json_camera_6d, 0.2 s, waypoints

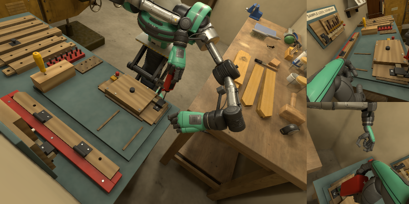R 97 -117 748, -23 62 75, -2 77 -64, 36, tips 4 20 123, 23 68 124, 7 74 125, -10 43 56, -22 41 51. L 101 78 650, -23 28 93, 97 13 21, 12, tips 18 -28 107, 18 -66 108, 7 -44 74, -10 -40 66, -21 -39 59. Base. Camera 1515, 21 -61 -77
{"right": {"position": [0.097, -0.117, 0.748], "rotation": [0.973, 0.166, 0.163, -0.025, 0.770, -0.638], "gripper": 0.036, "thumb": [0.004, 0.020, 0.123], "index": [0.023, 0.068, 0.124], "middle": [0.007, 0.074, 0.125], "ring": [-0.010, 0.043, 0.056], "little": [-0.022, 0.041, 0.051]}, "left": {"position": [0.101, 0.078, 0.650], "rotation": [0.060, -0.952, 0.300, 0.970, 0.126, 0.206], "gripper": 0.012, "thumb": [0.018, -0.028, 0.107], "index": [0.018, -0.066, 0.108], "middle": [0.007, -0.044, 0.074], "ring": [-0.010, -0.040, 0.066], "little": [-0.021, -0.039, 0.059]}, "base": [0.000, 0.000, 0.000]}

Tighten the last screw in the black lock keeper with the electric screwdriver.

{"right": {"position": [0.095, -0.114, 0.752], "rotation": [0.972, 0.184, 0.149, -0.049, 0.770, -0.636], "gripper": 0.021, "thumb": [0.029, 0.052, 0.114], "index": [0.022, 0.059, 0.122], "middle": [0.005, 0.055, 0.119], "ring": [-0.011, 0.042, 0.056], "little": [-0.021, 0.041, 0.051]}, "left": {"position": [0.101, 0.079, 0.650], "rotation": [0.060, -0.952, 0.299, 0.970, 0.126, 0.207], "gripper": 0.012, "thumb": [0.018, -0.028, 0.107], "index": [0.018, -0.065, 0.108], "middle": [0.007, -0.044, 0.074], "ring": [-0.010, -0.040, 0.066], "little": [-0.022, -0.039, 0.058]}, "base": [0.000, 0.000, 0.000]}
